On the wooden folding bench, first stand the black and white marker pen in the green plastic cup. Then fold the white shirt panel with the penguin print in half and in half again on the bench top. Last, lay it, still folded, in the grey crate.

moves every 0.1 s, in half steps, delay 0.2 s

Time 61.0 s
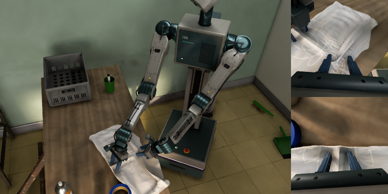C543 R459823460473594478437500578043e504769557 L493822484433567531544502590043e584776539

R506508504502500499497 L503508503499500498497
R506508506
R506508506500500500497 L501508504501500497497
hold
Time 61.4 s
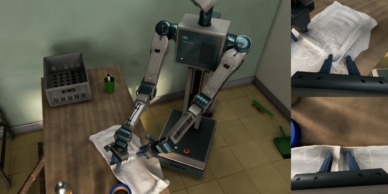C543 R460823460473594478437500578037e505770557 L493822484433568530544503590038e584776539

R504508505502500499497 L501508504502500499497
R504508505501500497500
R504508505501500497497 L503506503501502497497
R506508506 L503508503
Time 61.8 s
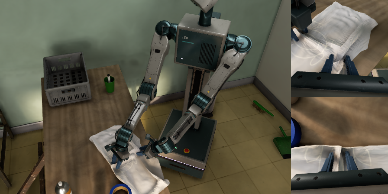C543 R460823461473594478437500578032e505771558 L493822484433567530543503590032e584776539

R506508506502500499497 L501508504501500497497
hold
R504508505502500499497 L503508503501500497497
R504508505
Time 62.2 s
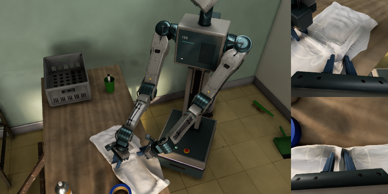C543 R461823461473594478437500578026e505772559 L493822484433568531544503590027e584776539

R504508505502500499497 L501508504501500497497
R506508506
R506510506500500500497 L504508505500500500497
hold
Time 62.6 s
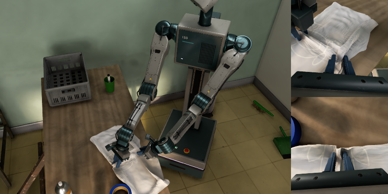C543 R461823461473594478437500578020e506772559 L493822484433568531544503590021e584776539

R504508505501500497497 L504508505501500497497
R506510506 L501510504
R504510505501500497497 L501510504501500497497
R506508504
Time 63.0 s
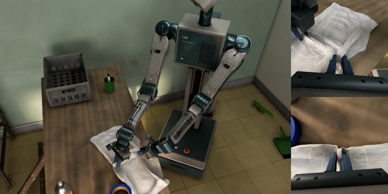C543 R462823462473594478437500578014e506773559 L493822484433567530543503590016e584776539

R504508505502500499497 L502510506501502497497
R506508504 L501508504
R504508505502500499497 L503508503501500497497
R506510504
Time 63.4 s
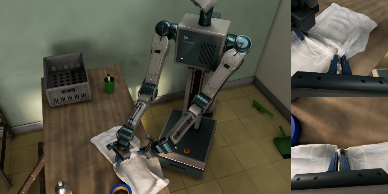C543 R462823462473594478437500578008e507774560 L493822484433568531544503590010e584776539

L502510506501500497497
R504508505 L502508506
hold
hold
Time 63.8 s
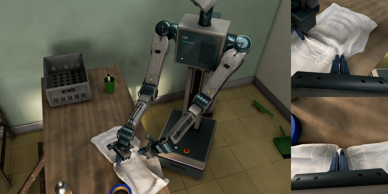C543 R463823462473594478437500578003e507774560 L493822484433568530544503590003e584776539

hold
L501508504500500500508
R501506504 L501506504
R503494501 L503492501502504506500
R502478499501502497500 L503474497504508511500
R501452496 L501446489505512522500
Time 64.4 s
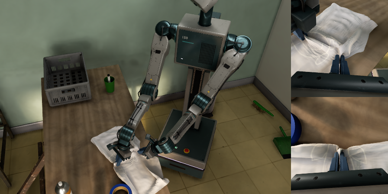C543 R463823462473594478437500578003e507775560 L493822484433568531544503590003e584776539

R502428493501502497500 L502420487506514530500
R503418495501500497500 L504410486502514531500
R504422494 L506414487501512529500
R503442495 L503434491501510523500
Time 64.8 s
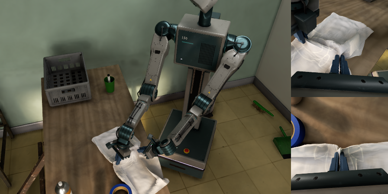C543 R463817461474594479438500579003e507773559 L492815482428559537549506587003e586774536

R501460496 L502454493501506515500
R500480500 L501474497501502508500
hold
hold
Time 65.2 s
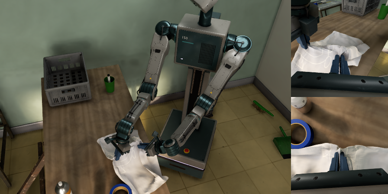C543 R463806460475595480438500578003e506769556 L493803480423548542553513584003e587772532

hold
hold
L503498501
hold
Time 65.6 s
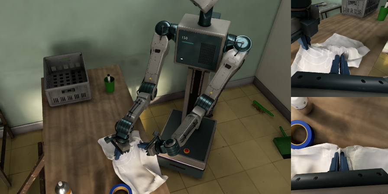C543 R463805460475595480438500578003e506769556 L493802480422547542553513584003e587772532

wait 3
R501484497496502499500 L504482494494500502500
R499468490494506500500 L505466484488498502500
R498442482487510500500 L506440468480496504500
R500422475483512499500 L507420458475494506500
R500406468480516498500 L508404449471494508500
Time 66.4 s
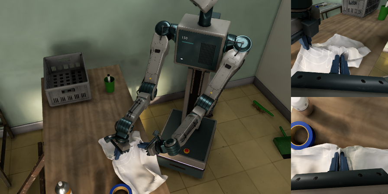C543 R463804459475594478439502579003e506768556 L493800478422548540552516584003e587772532

R499400465480516498500 L508396442468494506500
R498396463478518499500 L507392439466492507500
R497398461478518499500 L508394434466492507500
R497400459478518499500 L508398430466492507500
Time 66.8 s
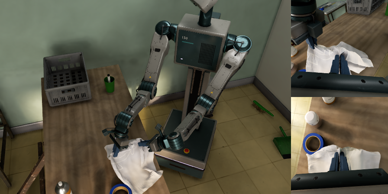C543 R462789454473592471446511584003e505763553 L494785470419551529549532581003e587769530

R496402457478518499500 L509402425468492506500
R497410454479518501500 L507408420468492506500
R499414452479518501500 L507414413468492506500
R500418449479516501500 L506420410468492506500
